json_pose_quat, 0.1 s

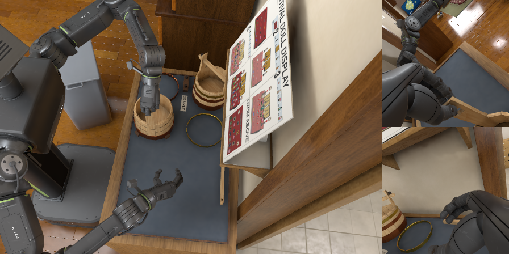R 532 -136 216, 1 87 -49, 100 2 6, 43, tips 12 12 105, 20 67 105, 6 67 106, -8 34 55, -18 33 50. L 434 76 249, 3 0 -100, 2 100 0, 3, tips 13 -30 105, 20 -45 105, 5 -45 105, -8 -36 47, -18 -35 43. Base. Camera 571 -463 1183, 2 46 -89, 99 8 6
{"right": {"position": [0.532, -0.136, 0.216], "rotation": [0.340, -0.593, -0.628, -0.372], "gripper": 0.043, "thumb": [0.012, 0.012, 0.105], "index": [0.020, 0.067, 0.105], "middle": [0.006, 0.067, 0.106], "ring": [-0.008, 0.034, 0.055], "little": [-0.018, 0.033, 0.050]}, "left": {"position": [0.434, 0.076, 0.249], "rotation": [0.015, 0.012, 1.000, 0.002], "gripper": 0.003, "thumb": [0.013, -0.030, 0.105], "index": [0.020, -0.045, 0.105], "middle": [0.005, -0.045, 0.105], "ring": [-0.008, -0.036, 0.047], "little": [-0.018, -0.035, 0.043]}, "base": [0.000, 0.000, 0.000]}

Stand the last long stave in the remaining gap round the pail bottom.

{"right": {"position": [0.532, -0.136, 0.215], "thumb": [0.012, 0.011, 0.105], "middle": [0.006, 0.068, 0.106], "ring": [-0.009, 0.034, 0.055], "little": [-0.017, 0.033, 0.050]}, "left": {"position": [0.434, 0.076, 0.243], "gripper": 0.000, "thumb": [0.014, -0.041, 0.101], "index": [0.018, -0.039, 0.102], "middle": [0.004, -0.039, 0.102], "little": [-0.018, -0.034, 0.044]}}
